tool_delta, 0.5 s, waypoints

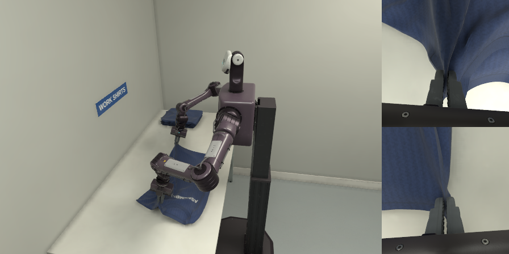R -145 1004 1660, -25 97 6, -95 -26 16, 4. L -201 999 1064, -17 98 5, 95 18 -24, 5. Base. Camera 1909, -2 47 88, 100 4 0

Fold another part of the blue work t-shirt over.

R485529442480497505502 L505459443519503506502
